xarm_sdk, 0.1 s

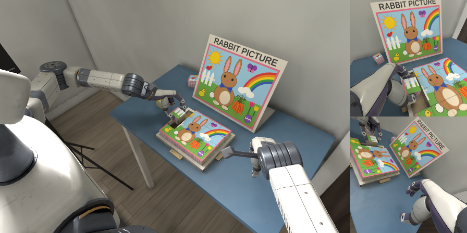R 501 -270 982, 0 1 -100, 87 50 1, 54, tips 15 13 124, 24 81 125, 7 82 125, -10 40 66, -22 39 59. L 546 101 923, -1 -51 -86, -100 1 0, 40, tips 15 -19 124, 23 -73 126, 6 -73 125, -10 -42 56, -22 -42 51. Base. Camera 127 -376 1588, 44 52 -73, 69 -72 -10
right.set_servo_cartesian([501.5, -270.0, 982.3, 179.7, -0.3, 120.1])
right.set_gripper_position(476)
right.move_thumb(14.8, 12.7, 124.4)
right.move_index(23.6, 81.3, 125.3)
right.move_middle(6.7, 81.6, 125.2)
right.move_ring(-9.7, 40.2, 65.7)
right.move_little(-21.7, 39.3, 59.3)
left.set_servo_cartesian([545.5, 101.1, 922.7, 179.8, -30.4, -90.2])
left.set_gripper_position(352)
left.move_thumb(15.0, -18.6, 124.3)
left.move_index(23.4, -73.4, 125.5)
left.move_middle(6.1, -73.3, 125.1)
left.move_ring(-10.3, -42.2, 56.1)
left.move_little(-21.8, -41.5, 51.1)
base.move(0.0, 0.0, 0.0)

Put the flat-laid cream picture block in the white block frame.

right.set_servo_cartesian([501.6, -270.6, 982.1, 179.7, -0.3, 120.1])
right.set_gripper_position(480)
right.move_thumb(14.8, 12.8, 124.4)
right.move_index(23.6, 81.9, 125.3)
right.move_middle(6.7, 81.8, 125.2)
right.move_little(-21.6, 39.3, 59.4)
left.set_servo_cartesian([545.1, 104.1, 921.2, 179.8, -39.3, -90.2])
left.set_gripper_position(224)
left.move_thumb(16.3, -38.9, 120.2)
left.move_index(22.5, -64.3, 124.0)
left.move_middle(6.4, -62.1, 122.0)
left.move_ring(-10.7, -42.5, 55.8)
left.move_little(-21.4, -41.5, 51.0)
